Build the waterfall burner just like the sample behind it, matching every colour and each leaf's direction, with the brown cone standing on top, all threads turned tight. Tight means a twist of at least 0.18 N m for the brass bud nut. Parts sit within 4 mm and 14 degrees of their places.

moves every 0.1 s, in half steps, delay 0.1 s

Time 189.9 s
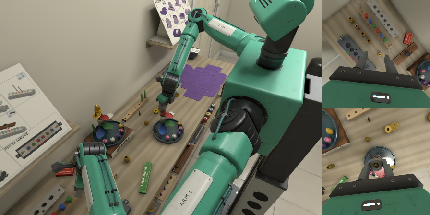C542 R501698467481597517566500575039e550594527 L422682340458591492481499598051e490615264

R503524502
R503512502
hold
hold
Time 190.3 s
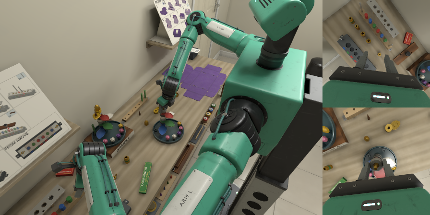C542 R501702467481597517566500575039e548597527 L422682340458591492481499598051e490615264

hold
hold
R503500502500500500511
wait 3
R504492498
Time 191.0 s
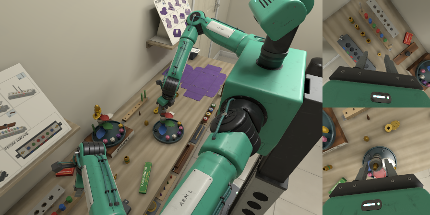C542 R501702468481597517566500575050e548597527 L422682340458591492481499598051e490615264

R505480496
R510460494
R514440492
R502446508500492500506
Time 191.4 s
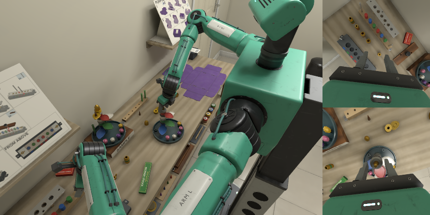C542 R502698467481597517566500575050e549594527 L422682340458591492481499598051e490615264

R480476537500478500500
R466510561500470500500e529494522
R467534571499466502500e536526530
R472546572501466503500e542552539
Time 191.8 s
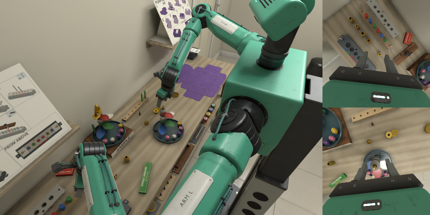C542 R499692473479597514556500583056e555589531 L422682340458591493481499598051e490615264

R478552568502466501500e542564536
R483556564502464501500e538562529
R488560560499464502500e527548518
R494564554499466502500e526548515 Le496500502
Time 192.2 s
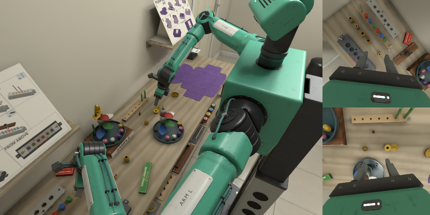C542 R493704488476597508532500595056e564602538 L422682340458591492481499598051e490615264

R501570549502466501500e527560513
R507568543502468501500
R508558535499474502500
R506544525499480502500
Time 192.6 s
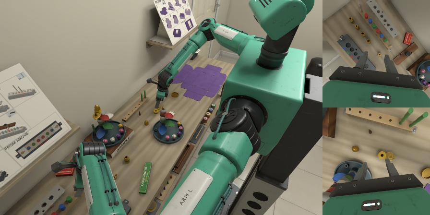C542 R492719499475597502506500600056e569612541 L422682340458591492481499598051e490615264

R505532519502486501500
R505522515502490501500
R504514509500492500500
R503508506
